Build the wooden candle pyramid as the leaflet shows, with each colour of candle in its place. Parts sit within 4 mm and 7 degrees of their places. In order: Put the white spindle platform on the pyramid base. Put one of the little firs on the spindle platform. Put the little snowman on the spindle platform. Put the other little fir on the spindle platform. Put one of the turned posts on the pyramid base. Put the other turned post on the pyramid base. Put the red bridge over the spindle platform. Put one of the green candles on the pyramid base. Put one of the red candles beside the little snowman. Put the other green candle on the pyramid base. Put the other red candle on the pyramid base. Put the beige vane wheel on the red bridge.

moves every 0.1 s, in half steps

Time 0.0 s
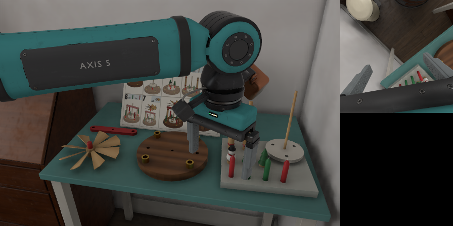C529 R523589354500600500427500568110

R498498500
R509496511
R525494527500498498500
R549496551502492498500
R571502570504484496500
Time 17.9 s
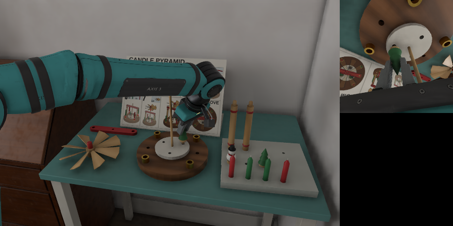C529 R508628445472591532426500433018

R498512500
R498510500
R498508498
R498508498
R498508500
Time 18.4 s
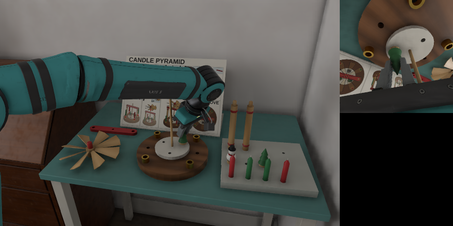C529 R508631445471591532426500433018

hold
R498502500
hold
hold
hold
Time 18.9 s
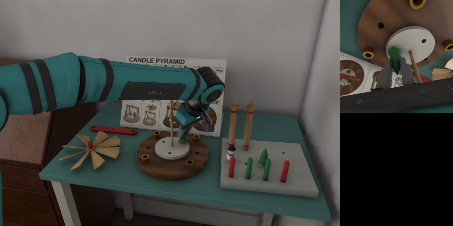C529 R508632445472590532426500433018

R498498498500500500510
hold
R498498500
R498498500
R502490496
R507474489
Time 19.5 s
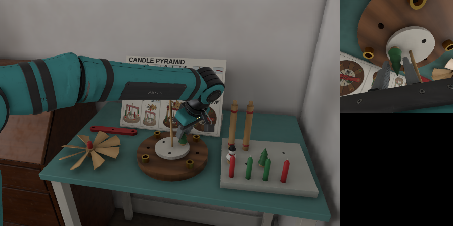C529 R508632445471590532426500433028

R522458480500508498500
R539448474500518498500
R556450468498528500510
R568462465498534500500
R577476458500538500500
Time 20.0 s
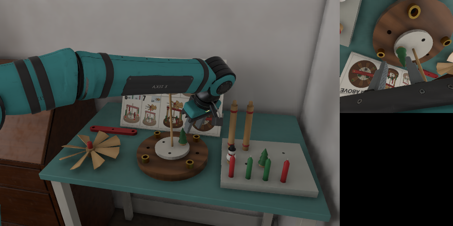C529 R518622439477591535417500445038

R582490448500540500500
R587500439500540498500
R589506433500540498500
R587510435500540498500
R585514440500538498500
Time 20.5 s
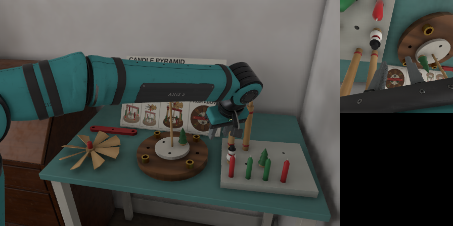C529 R537622426488591541404500473038

R567520459500530498500
R542528480500520498500
R518526498
hold
hold
